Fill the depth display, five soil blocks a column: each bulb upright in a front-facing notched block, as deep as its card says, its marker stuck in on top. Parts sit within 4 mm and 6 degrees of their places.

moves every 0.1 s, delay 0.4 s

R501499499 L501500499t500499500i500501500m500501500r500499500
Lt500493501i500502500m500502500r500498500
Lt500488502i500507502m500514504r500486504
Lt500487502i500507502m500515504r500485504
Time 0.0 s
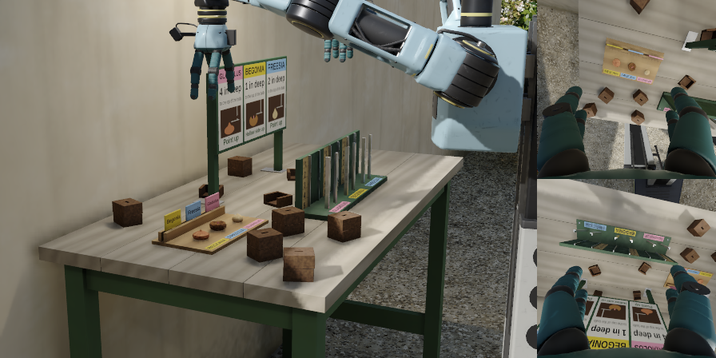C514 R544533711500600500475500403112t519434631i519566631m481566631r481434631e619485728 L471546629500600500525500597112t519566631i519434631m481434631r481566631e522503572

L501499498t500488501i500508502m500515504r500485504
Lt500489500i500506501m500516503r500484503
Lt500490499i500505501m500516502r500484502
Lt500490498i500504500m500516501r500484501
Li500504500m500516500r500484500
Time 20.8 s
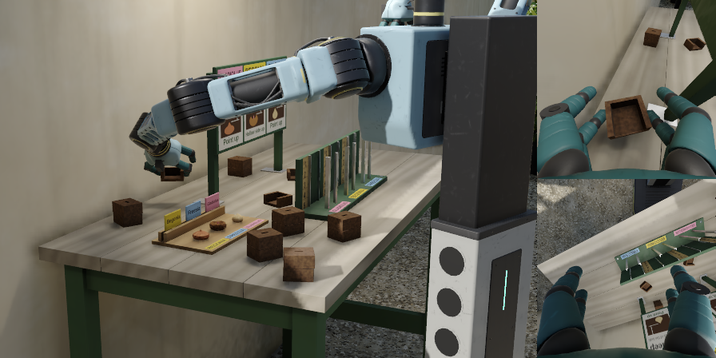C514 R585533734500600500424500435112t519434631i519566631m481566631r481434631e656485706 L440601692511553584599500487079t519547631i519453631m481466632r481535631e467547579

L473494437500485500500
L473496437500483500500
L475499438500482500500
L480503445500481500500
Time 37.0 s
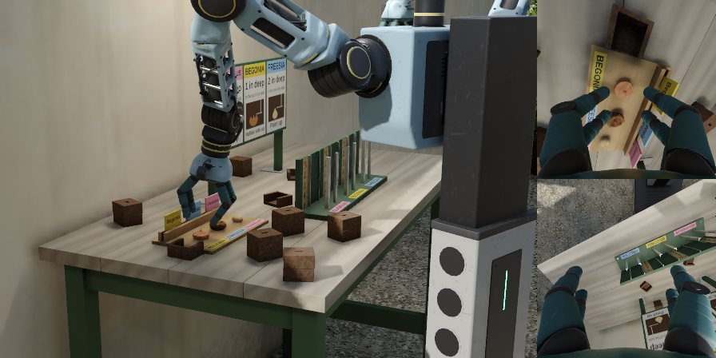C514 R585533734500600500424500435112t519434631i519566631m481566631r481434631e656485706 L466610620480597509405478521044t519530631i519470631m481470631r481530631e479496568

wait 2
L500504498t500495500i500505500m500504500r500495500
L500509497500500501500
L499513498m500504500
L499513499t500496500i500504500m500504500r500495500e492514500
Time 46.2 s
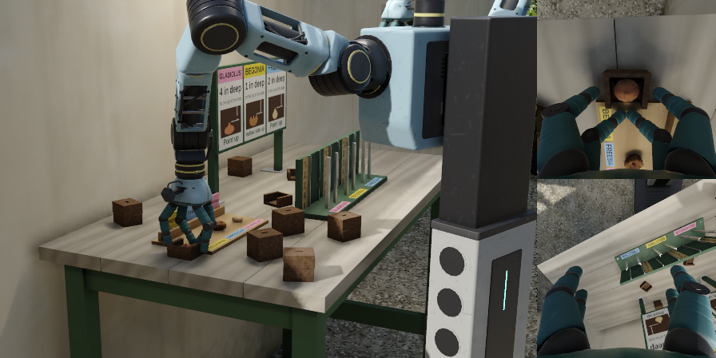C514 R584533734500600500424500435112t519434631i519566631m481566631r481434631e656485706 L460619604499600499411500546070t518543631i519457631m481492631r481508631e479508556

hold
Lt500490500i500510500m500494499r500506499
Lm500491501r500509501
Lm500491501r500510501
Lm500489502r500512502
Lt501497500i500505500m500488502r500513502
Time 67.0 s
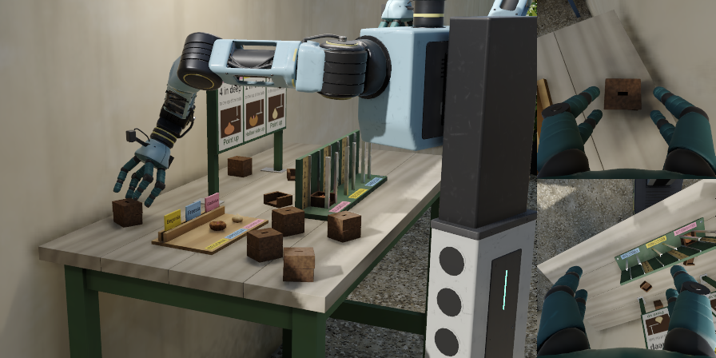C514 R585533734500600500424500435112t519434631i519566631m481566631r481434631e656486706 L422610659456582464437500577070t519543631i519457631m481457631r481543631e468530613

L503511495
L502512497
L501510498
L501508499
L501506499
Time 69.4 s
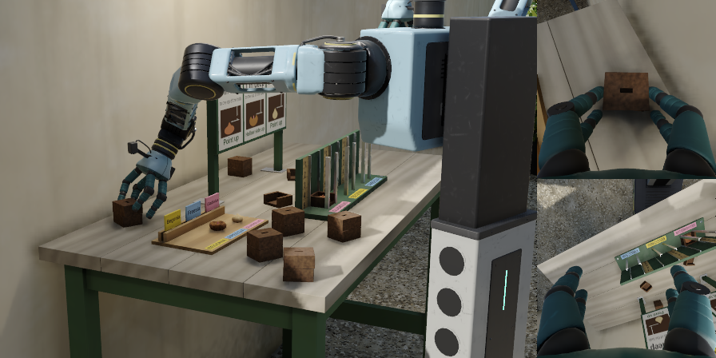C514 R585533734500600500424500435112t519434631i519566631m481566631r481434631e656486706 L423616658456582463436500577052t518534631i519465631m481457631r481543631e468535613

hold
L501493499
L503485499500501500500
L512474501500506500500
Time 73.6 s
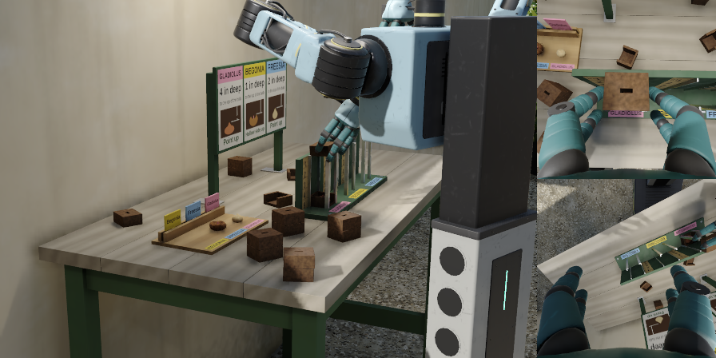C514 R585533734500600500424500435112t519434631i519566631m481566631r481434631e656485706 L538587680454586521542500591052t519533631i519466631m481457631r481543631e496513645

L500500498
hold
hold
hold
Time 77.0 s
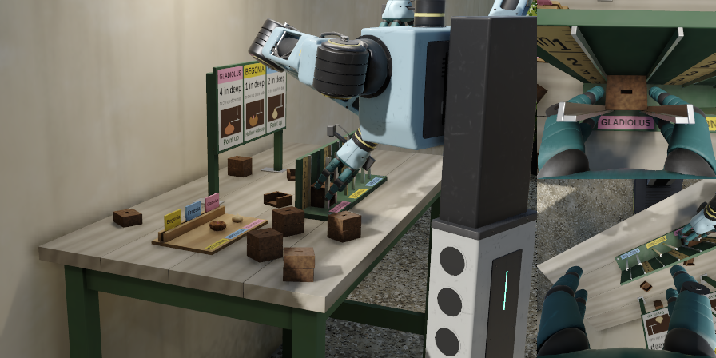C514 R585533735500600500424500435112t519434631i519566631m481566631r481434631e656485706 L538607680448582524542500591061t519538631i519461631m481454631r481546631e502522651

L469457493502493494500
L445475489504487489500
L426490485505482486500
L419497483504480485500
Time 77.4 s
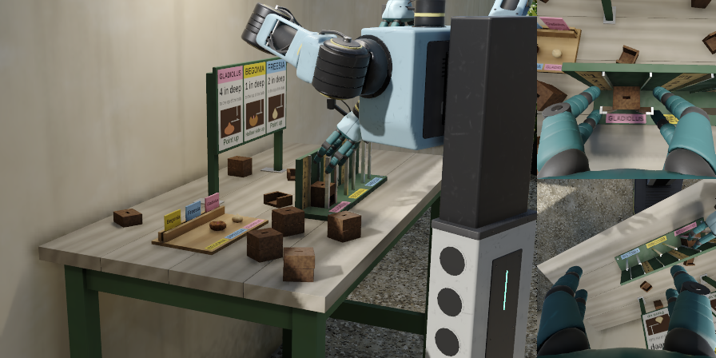C514 R585533734500600500424500435112t519434631i519566631m481566631r481434631e656485706 L537589679448582524542500591069t519542631i519458631m481457631r481544631e498512646

L419499483504479485500
L421499483503479486500e465513420
L421499483503479487500e476514424
L420499483502479487500e485515432
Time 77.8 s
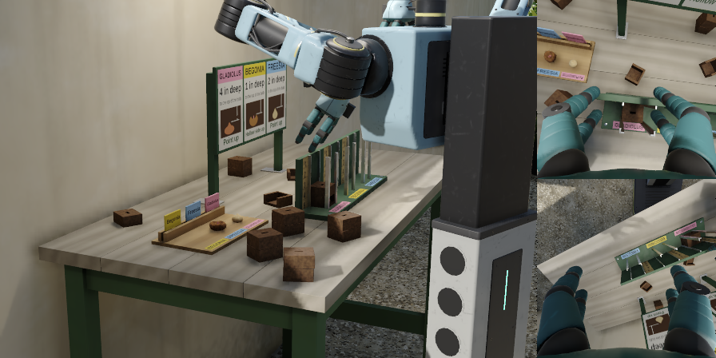C514 R585533734500600500424500435112t519434631i519566631m481566631r481434631e656485706 L519580676456587521527491596069t519543631i519458631m481457631r481543631e477511624

L420501483502478487500e492516445
L419504484501478487500
L421511484500478488500
L423519484499479488500
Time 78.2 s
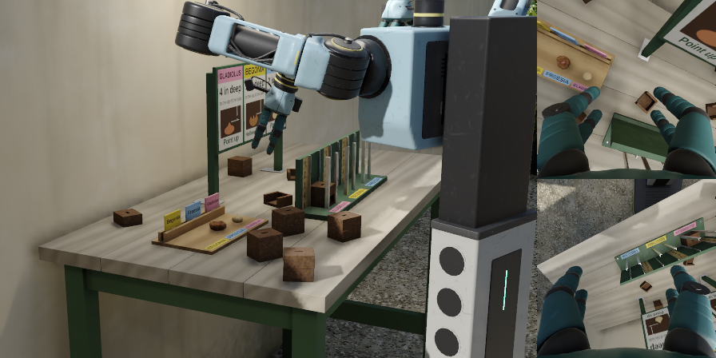C514 R585533734500600500424500435112t519434631i519566631m481566631r481434631e656485706 L491580671468594515500485599069t519543631i519458631m481457631r481543631e467516597

L427529485499480489500
L430537486498481490500
L435544487498482492500
L439548487498483493500
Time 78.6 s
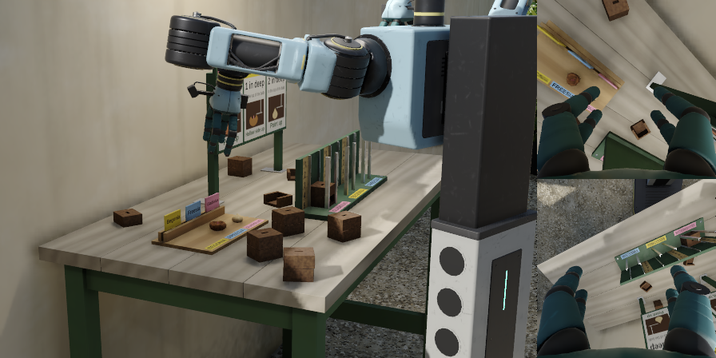C514 R585533734500600500424500435112t519434631i519566631m481566631r481434631e656485706 L464582666482598509472486595069t519543631i519458631m481457631r481543631e465521585

L447545489498484494500
L455539491498487495500
L468528494498491497500
L480519496499494499500
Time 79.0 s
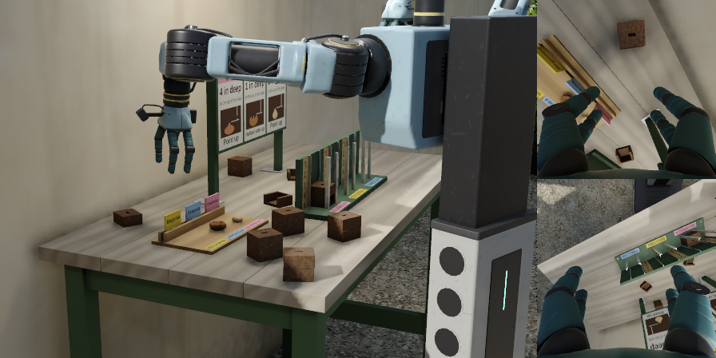C514 R584533734500600500424500435112t519434631i519566631m481566631r481434631e656485706 L440595661494600503450494587069t519543631i519458631m481457631r481543631e465528588

L491514498
L497513500
L500511500
L501508500
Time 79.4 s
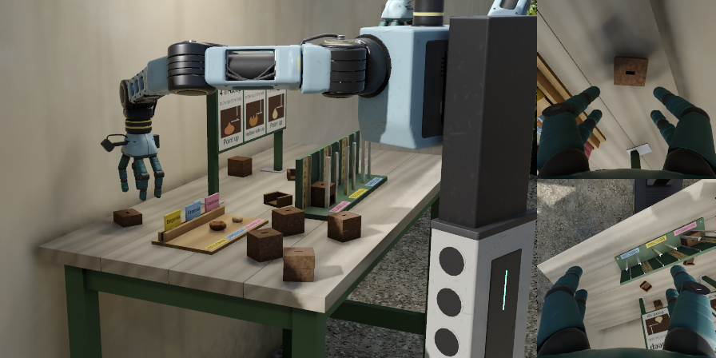C514 R584533734500600500424500435112t519434631i519566631m481566631r481434631e656485706 L424608658501600500438501578069t519543631i519458631m481457631r481543631e465533596

L501505500
hold
hold
hold
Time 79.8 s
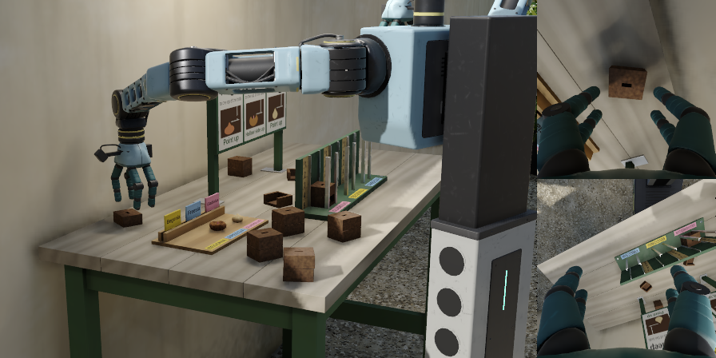C514 R585533734500600500424500435112t519434631i519566631m481566631r481434631e656485706 L423612658501600500436501577069t519543631i519458631m481457631r481543631e465535598

hold
hold
hold
hold
hold
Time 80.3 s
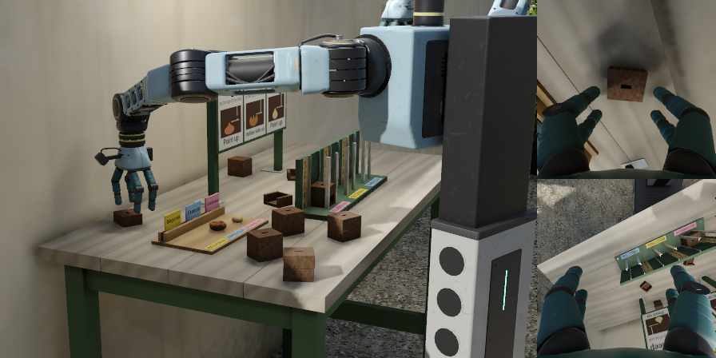C514 R585533734500600500424500435112t519434631i519566631m481566631r481434631e656485706 L423614658500600500436500577069t519543631i519458631m481457631r481543631e465536598

L502502499500503500500
L503505499500506500500
L504509499500507500500
L503512499500506500500
L502512499
L501509500
L501506499
L501504499
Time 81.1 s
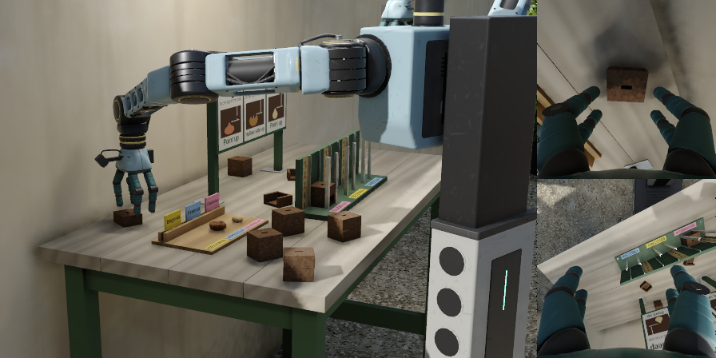C514 R585533734500600500424500435112t519434631i519566631m481566631r481434631e656485706 L424616658500600500441500581069t519543631i519458631m481457631r481543631e465537598

hold
hold
hold
Lt500490500i500508500
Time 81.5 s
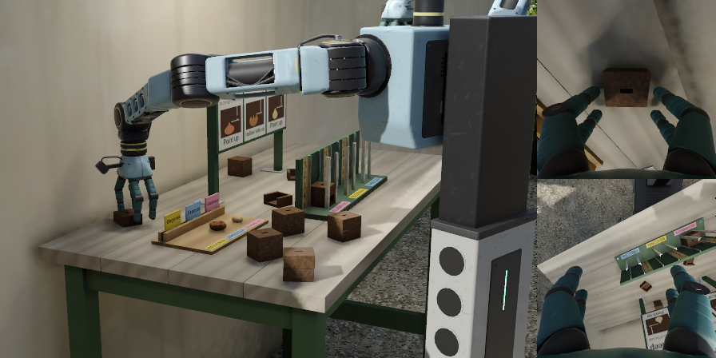C514 R584533734500600500424500435112t519434631i519566631m481566631r481434631e656485706 L424619658500600500443501582069t519543631i519458631m481457631r481543631e465538599

Li500510500
hold
hold
Lt500497500i500505499
Lt499496500i500507499
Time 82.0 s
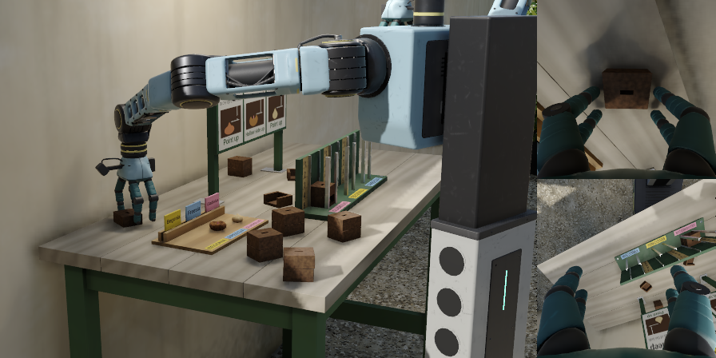C514 R585533734500600500424500435112t519434631i519566631m481566631r481434631e656485706 L424620658500600500443500582062t519538631i519460631m481457631r481543631e465538599

Lt499495501i500510499
Lt499494500i500511498
Lt500493500i500513498
Lt501492499i500513498
hold
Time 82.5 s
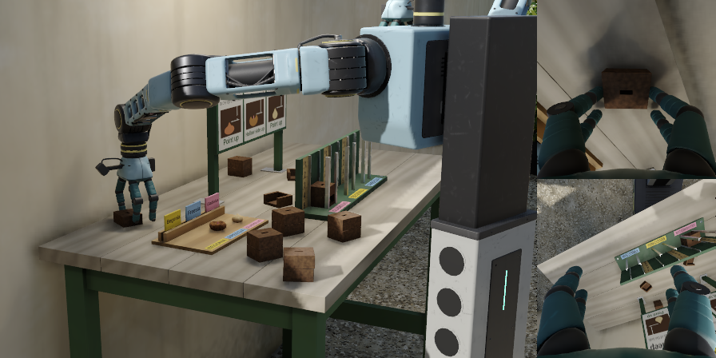C514 R585533734500600500424500435112t519434631i519566631m481566631r481434631e656485706 L424620658500600500443500582053t519534631i519465631m481457631r481543631e465538599

hold
L501493499e500494500
L503486500
L513475502500503500500
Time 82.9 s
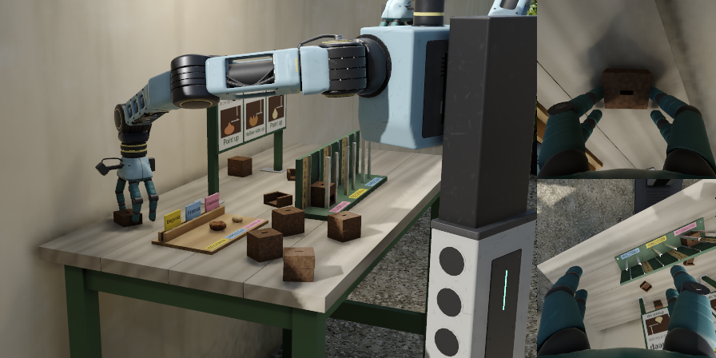C514 R585533734500600500424500435112t519434631i519566631m481566631r481434631e656485706 L424620658500600500443500582052t518534632i519466631m481457631r481543631e465538599

L526468504501507499500
L546465508501512499500
L563466511501516499500
L574468514500519499500
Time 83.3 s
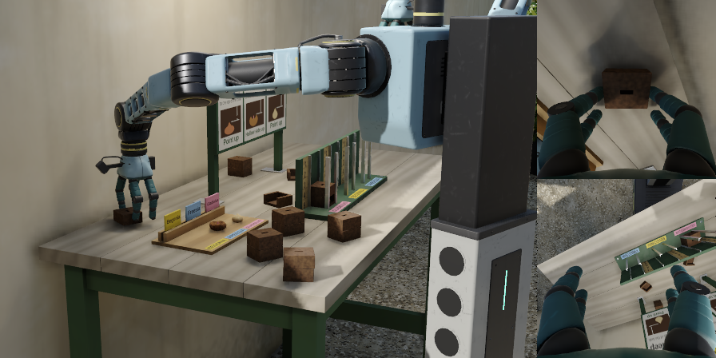C514 R584533734500600500424500435112t519434631i519566631m481566631r481434631e656485706 L424618658500600500443500582052t519534632i519466631m481457631r481543631e465537598

L577469515500520498500
L578469514500520497500e501484501
L578469514500520497500e501485508
L579469514500520497500
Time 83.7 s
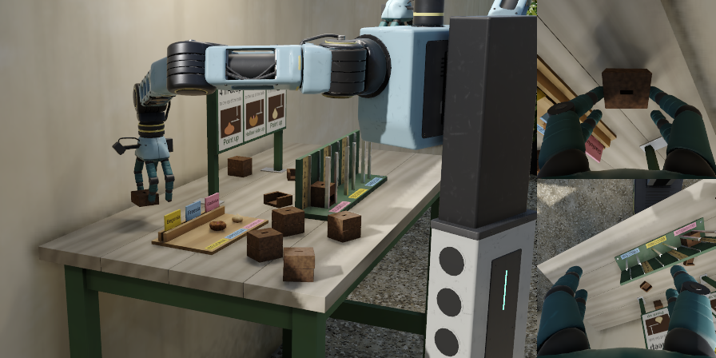C514 R585533734500600500424500435112t519434631i519566631m481566631r481434631e656485706 L440606661500600501456499590052t519534632i519466631m481457631r481543631e464530590

L578469514500520498500
L578469515499520498500
L578470515499521498500
L580473515499521497500e508484541
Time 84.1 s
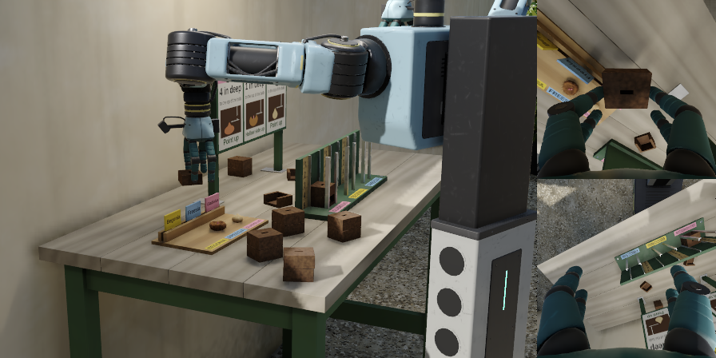C514 R585533734500600500424500435112t519434631i519566631m481566631r481434631e656485706 L467595666502600501478499598052t519534632i519466631m481457631r481543631e465524591

L581476515500521497500e512484546
L582482515500521497500e516486551
L581487515500521497500
L575492513500519497500
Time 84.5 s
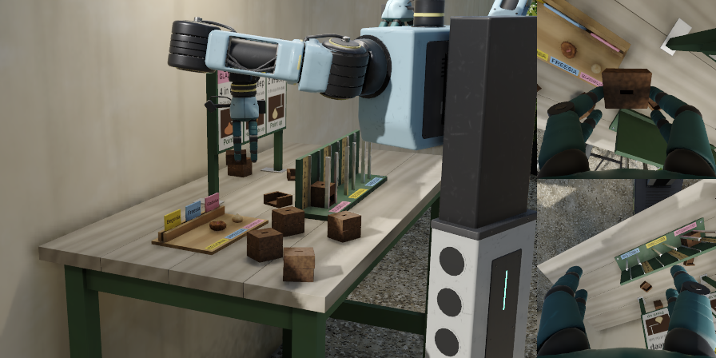C514 R585533734500600500424500435112t519434631i519566631m481566631r481434631e656485706 L490586670503600500499500600052t519534632i519466631m481457631r481543631e466521598

L565496511500517498500
L548498508500512498500
L532500505500508498500
L517505502
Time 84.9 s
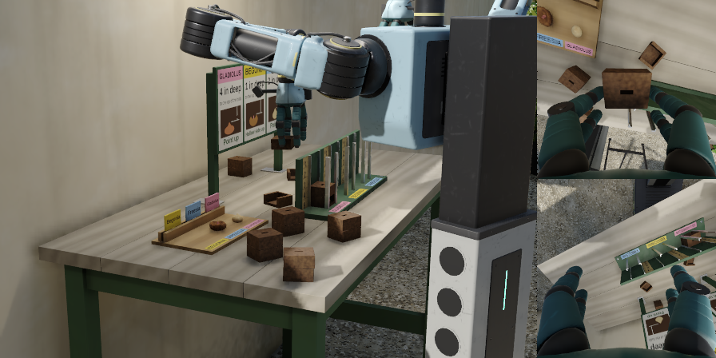C514 R585533734500600500424500435112t519434631i519566631m481566631r481434631e656485706 L518579676504600499524500597052t519534632i519466631m481457631r481543631e471516615

L507509500501502499500
L501510499
L500508498
L500505499
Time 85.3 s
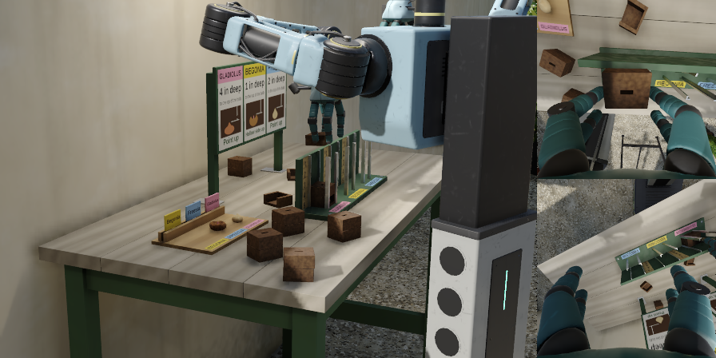C514 R585533735500600500424500435112t519434631i519566631m481566631r481434631e656485706 L537578679506600497539501592052t519534632i519466631m481457631r481543631e478515628

hold
L500501499
hold
hold
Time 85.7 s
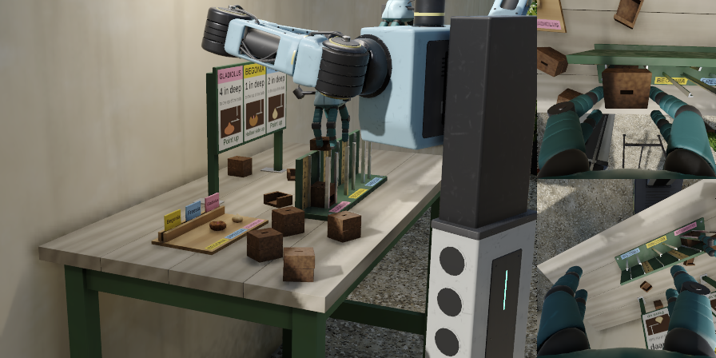C514 R585533734500600500424500435112t519434631i519566631m481566631r481434631e656485706 L538582680506600497541500591052t519534632i519466631m481457631r481543631e479517630

hold
hold
L500499498
L499500497
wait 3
L500499499
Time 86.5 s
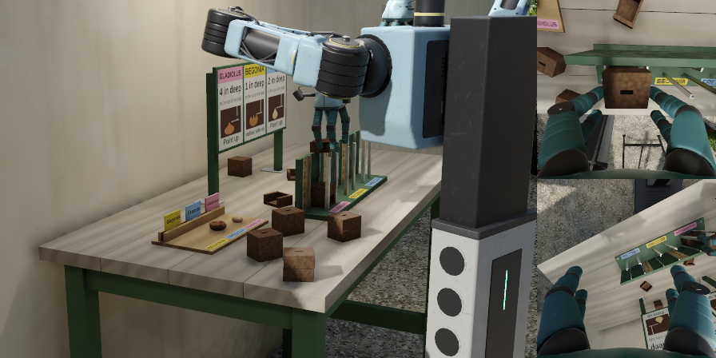C514 R585533734500600500424500435112t519434631i519566631m481566631r481434631e656485706 L538582680506600498541500591052t519534632i519466631m481457631r481543631e479517630

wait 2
L501502498500501500500
L501504498500501499500
L500505499
L499505499500501500500
L499506499501501503500
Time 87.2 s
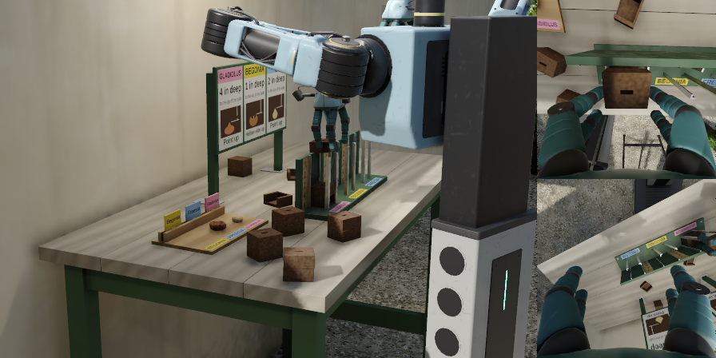C514 R585533734500600500424500435112t519434631i519566631m481566631r481434631e656485706 L538582679506600498541500591052t519534632i519466631m481457631r481543631e478517630

L500507498503500505500
L501506498503500506500
L502505498503500505500
hold
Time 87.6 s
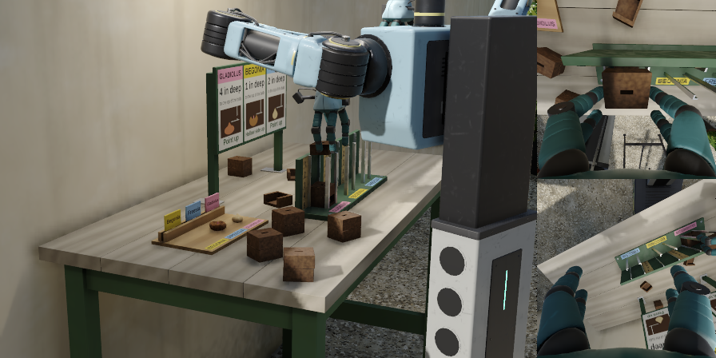C514 R585533734500600500424500435112t519434631i519566631m481566631r481434631e656485706 L538584679507600497542500591052t519534632i519466631m481457631r481543631e479518630

hold
hold
L499506498
L500512498
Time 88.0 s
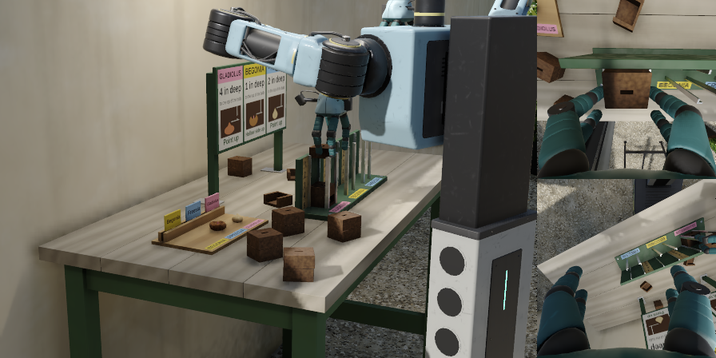C514 R585533734500600500424500435112t519434631i519566631m481566631r481434631e656485706 L538586679501600500542500591052t519534632i519466631m481457631r481543631e480517631

L500519498
L500523498500500501500
L499525499
L500525498e502509505
